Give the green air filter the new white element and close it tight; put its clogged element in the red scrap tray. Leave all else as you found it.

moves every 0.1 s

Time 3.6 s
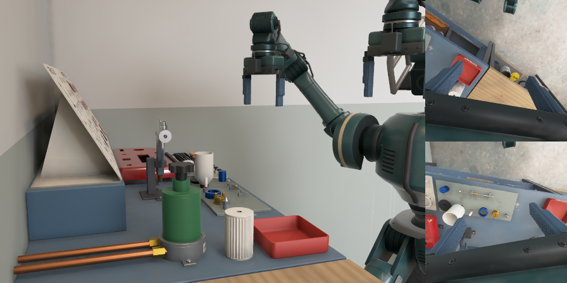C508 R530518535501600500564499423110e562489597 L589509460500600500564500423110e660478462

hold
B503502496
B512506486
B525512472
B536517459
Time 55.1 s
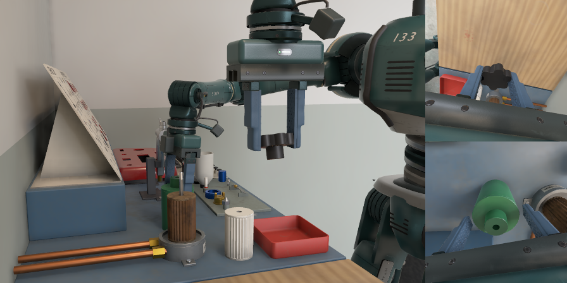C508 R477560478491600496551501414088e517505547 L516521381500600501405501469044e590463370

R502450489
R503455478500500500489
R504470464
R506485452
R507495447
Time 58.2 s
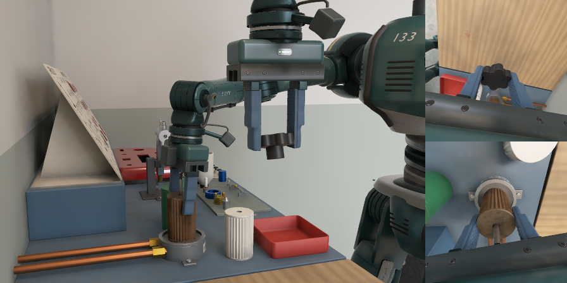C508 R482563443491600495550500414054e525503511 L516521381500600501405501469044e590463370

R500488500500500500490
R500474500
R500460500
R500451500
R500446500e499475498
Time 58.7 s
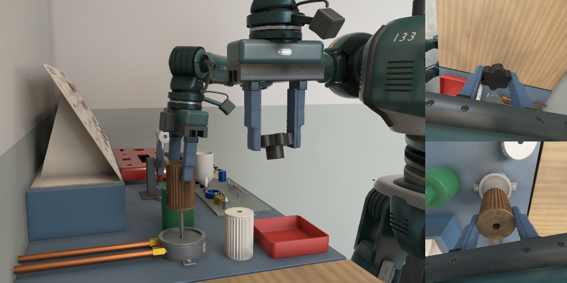C508 R482544443491599495550500414054e523495512 L516521381500600501405501469044e590463370

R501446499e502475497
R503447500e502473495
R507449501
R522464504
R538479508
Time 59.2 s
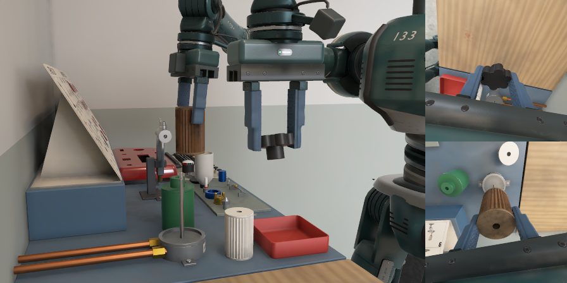C508 R489520444491599496550501414054e523483513 L516521381500600501405501469044e590463370

R547492511
R551501511e492503529
R552510511e494503524
R551515510e495504520
R549522510e496503516
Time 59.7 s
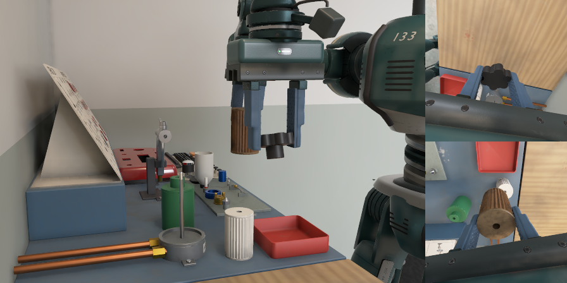C508 R516522451490599495550501414054e518484527 L516521381500600501405501469044e590463370

R546529509e497508513
R539538508e498518508
R531543506e498521505
R523548505
R515549503
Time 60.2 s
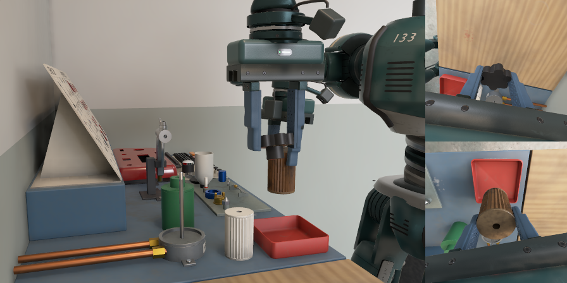C508 R533545455491599495550501414054e517493531 L516521381500600501405501469044e590463370

R508542502
R504530501
R501516500
R500505500
hold
hold
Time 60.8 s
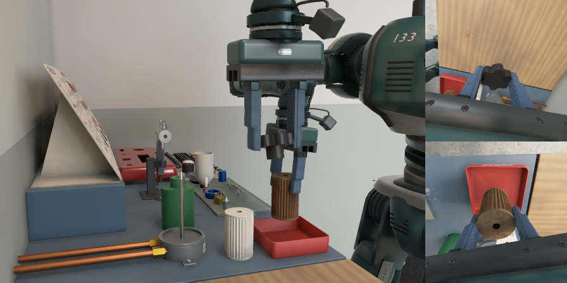C508 R535556456491599495550500414054e518500531 L516521381500600501405501469044e590463370

R500509500
R500518500
R500521500
R500520500
R500517500
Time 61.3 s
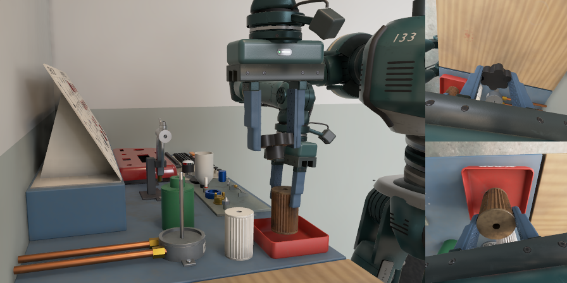C508 R535565456491600495550500414054e518504531 L516521381500600501405501469044e590463370

R500513500
R500510500
R500509500
R500505500
R500502500
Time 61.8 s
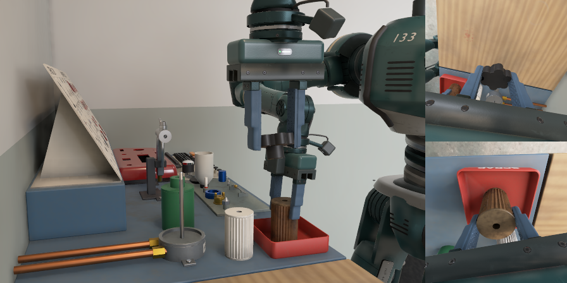C508 R535570456491599495550500414054e519507531 L516521381500600501405501469044e590463370

hold
hold
R500500500
hold
L500500500
hold
R500500500500500500514
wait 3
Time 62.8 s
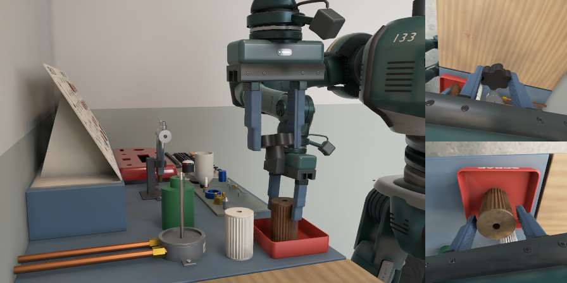C508 R535570456491599495550500414068e519507531 L516521381500600501405501469044e590463370

R500497500500500500512
R500488500
R498478499
R492468496
R483468491
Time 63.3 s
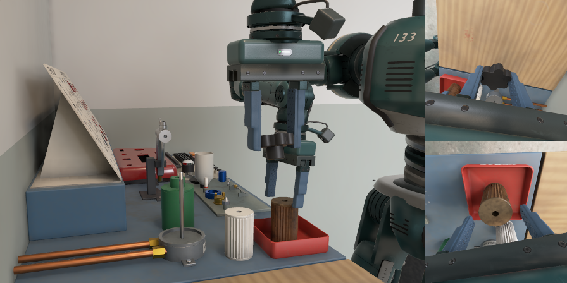C508 R533561455491599495550500414080e518502531 L516521381500600501405501469044e590463370

R470482485
R460496481
R456503479
R461504481
R471504486
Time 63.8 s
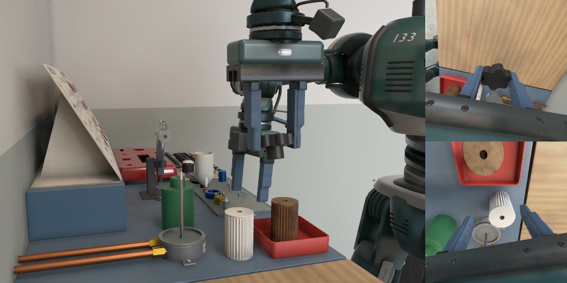C508 R514557445492600496550501414080e519499523 L516521381500600500405501469044e590463370

R481503491
R490502495
hold
R500500500
hold
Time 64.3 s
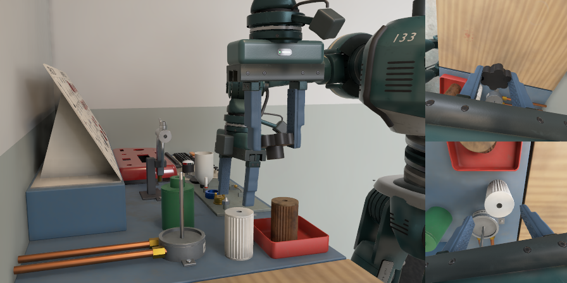C508 R509558442491600496550500414080e520499520 L516521381500600501405501469044e590463370

R501503500
R503509498
R504516497
R504521497
R503522498
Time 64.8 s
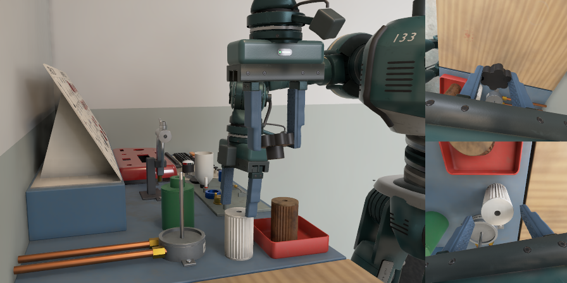C508 R510564441491600495550500414080e521502519 L516521381500600501405501469044e590463370

R502520499
R501515499
R500507500
hold
hold
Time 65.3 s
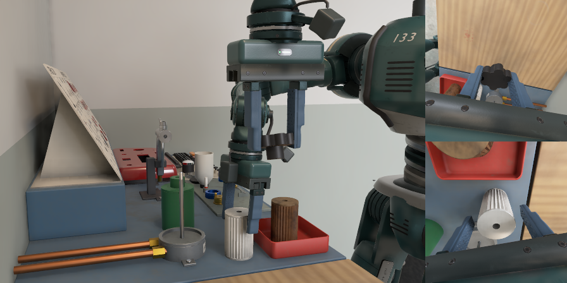C508 R510570441491600495550500414080e522505518 L516521381500600501405501469044e590463370

R500500500500500500466
hold
hold
hold
hold
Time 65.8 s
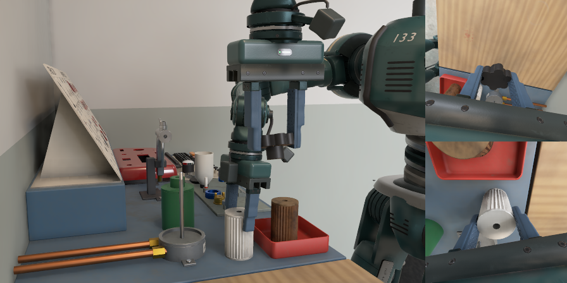C508 R510570441491600495550500414055e522505518 L516521381500600501405501469044e590463370

hold
hold
hold
R500489500
R500476500
R500462500
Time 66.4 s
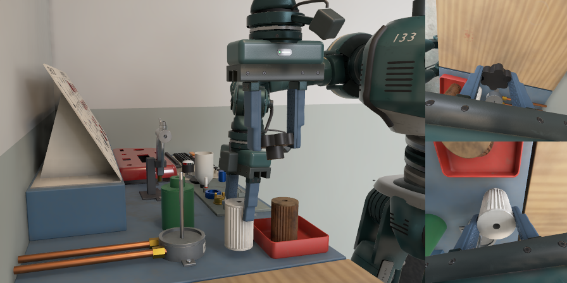C508 R510563441491600495550500414054e521503518 L516521381500600501405501469044e590463370

R500453500
R498449500
R496448500
R492449500
R487452501
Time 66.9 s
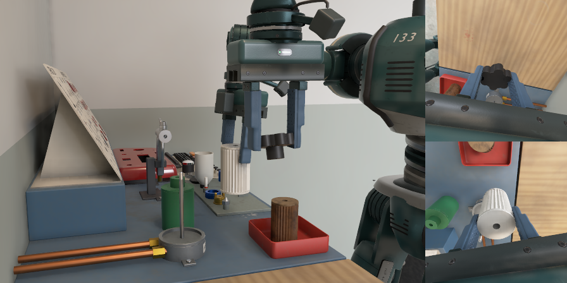C508 R508536441491600496550501414054e520489519 L516521381500600501405501469044e590463370

R477457503
R467465504
R458481505
R455494506
R462501505499500501500
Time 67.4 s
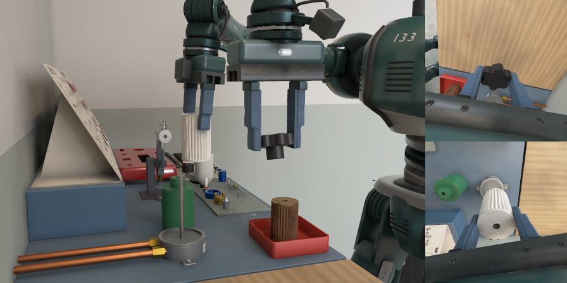C508 R490523442492600496550500414054e523480514 L516521381500600500405501469044e590463370

R472502503
R485502502
hold
hold
R500500500
R500501500
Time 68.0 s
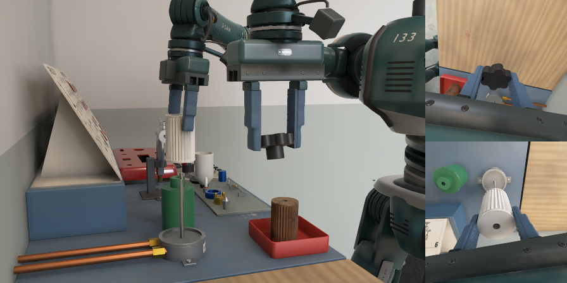C508 R482524443491599495550500414054e524481511 L516521381500600501405501469044e590463370

R500506500
R500511501
R500512501
R500510500
R501510499
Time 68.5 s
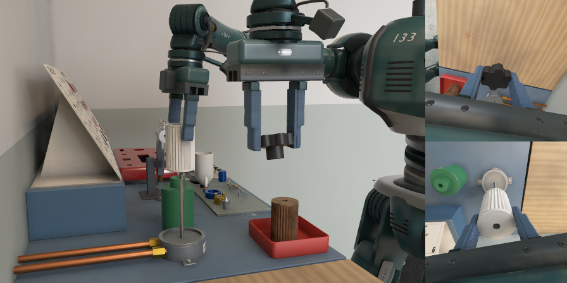C508 R482529443491599495550500414054e523483512 L516521381500600501405501469044e590463370

R501509500
hold
hold
R500500500
hold
R500502500
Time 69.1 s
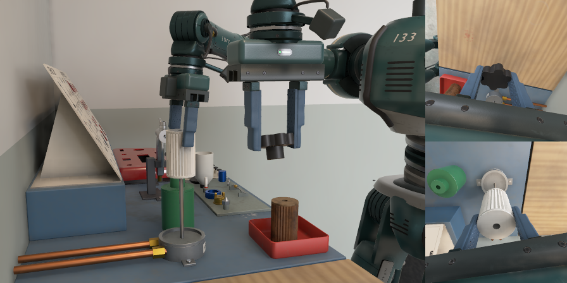C508 R482531443491599495550500414054e523484512 L516521381500600501405501469044e590463370

R500510500
R500521500501500500500
R500531500
R500537499
R500540500
